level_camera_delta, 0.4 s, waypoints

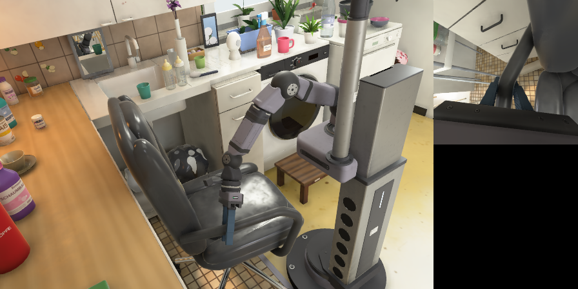R -58 860 714, -15 80 -59, -29 53 80, 36. Camera 1504, -6 55 83, 99 11 0

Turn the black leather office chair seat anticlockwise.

R592499517500466499490
